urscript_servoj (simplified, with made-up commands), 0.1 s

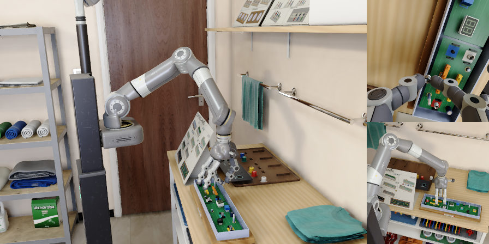R joints 10 55 -54 100 37 64 72, 426 -422 101, -1 0 -100, -100 -6 1, 7, tips 0 -17 176, 30 103 172, 0 14 178, -30 103 172. Torso joints 822. Base. Camera -190 -1717 738, 31 92 -26, 94 -33 -4
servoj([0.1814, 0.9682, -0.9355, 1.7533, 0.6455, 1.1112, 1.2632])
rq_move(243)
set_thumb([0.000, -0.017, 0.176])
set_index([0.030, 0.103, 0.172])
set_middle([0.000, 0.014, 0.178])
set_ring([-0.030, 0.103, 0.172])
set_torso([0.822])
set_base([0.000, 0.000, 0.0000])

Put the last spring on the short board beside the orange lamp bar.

servoj([0.2514, 0.9796, -0.9371, 1.7556, 0.6618, 1.1075, 1.2442])
rq_move(255)
set_thumb([0.000, -0.012, 0.174])
set_middle([0.000, 0.007, 0.176])
set_ring([-0.030, 0.104, 0.172])
set_base([0.000, 0.000, -0.0005])
